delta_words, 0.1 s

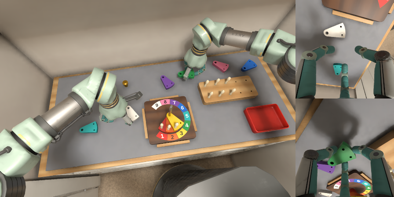R 172 627 434, -4 100 0, 41 1 -91, 41, tips 0 -28 146, 24 14 146, -26 15 146. L -138 565 196, 0 100 0, 77 0 -63, 55, tips 0 36 146, 31 -18 146, -31 -18 146. Base. Camera 683, -5 90 43, 100 5 0

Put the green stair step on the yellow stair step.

R left 16 up 46 near 59 cw 6 close 15t500514495i486491494m515491494 L right 0 open 1t500499500i500500500m501500500 B500500500
